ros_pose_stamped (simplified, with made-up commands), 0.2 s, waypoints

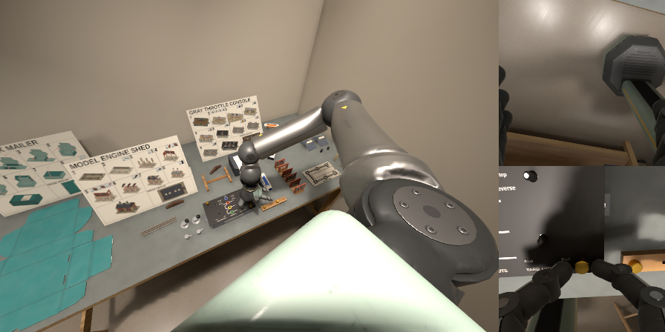R 416 -256 58, 0 -1 -100, -14 -99 1, 16, tips 0 -18 144, 23 102 130, 0 16 147, -23 97 134. L 318 484 384, 0 0 -100, 0 -100 0, 126, tips 0 76 145, 23 -74 147, 0 -74 147, -23 -74 147. Base. Head -34 49. Camera 118 -44 741, 54 -37 -75, -57 -82 0
right_pose: {position: {x: 0.4157, y: -0.2560, z: 0.0582}, orientation: {x: 0.998, y: -0.068, z: 0.001, w: 0.007}}
right_gripper: {position: 0.0165}
right_thumb: {thumb_x: 0.0000, thumb_y: -0.0180, thumb_z: 0.1445}
right_index: {index_x: 0.0230, index_y: 0.1023, index_z: 0.1295}
right_middle: {middle_x: 0.0000, middle_y: 0.0162, middle_z: 0.1466}
right_ring: {ring_x: -0.0230, ring_y: 0.0974, ring_z: 0.1338}
left_pose: {position: {x: 0.3176, y: 0.4836, z: 0.3836}, orientation: {x: 1.000, y: 0.000, z: -0.001, w: 0.001}}
left_gripper: {position: 0.1261}
left_thumb: {thumb_x: 0.0000, thumb_y: 0.0757, thumb_z: 0.1449}
left_index: {index_x: 0.0230, index_y: -0.0741, index_z: 0.1465}
left_middle: {middle_x: 0.0000, middle_y: -0.0741, middle_z: 0.1465}
left_ring: {ring_x: -0.0230, ring_y: -0.0741, ring_z: 0.1465}
base: {forward: 0.0000, left: 0.0000, turn_left: 0.000}
head: {pan: -0.602, tilt: 0.851}

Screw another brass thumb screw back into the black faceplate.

right_pose: {position: {x: 0.4159, y: -0.2562, z: 0.0581}, orientation: {x: 0.955, y: 0.296, z: -0.002, w: 0.009}}
right_gripper: {position: 0.0000}
right_thumb: {thumb_x: 0.0000, thumb_y: -0.0140, thumb_z: 0.1445}
right_index: {index_x: 0.0230, index_y: 0.1035, index_z: 0.1286}
right_middle: {middle_x: 0.0000, middle_y: 0.0098, middle_z: 0.1467}
right_ring: {ring_x: -0.0230, ring_y: 0.1023, ring_z: 0.1287}
left_pose: {position: {x: 0.3177, y: 0.4835, z: 0.3836}, orientation: {x: 1.000, y: 0.000, z: -0.001, w: 0.001}}
base: {forward: -0.0001, left: 0.0005, turn_left: 0.000}
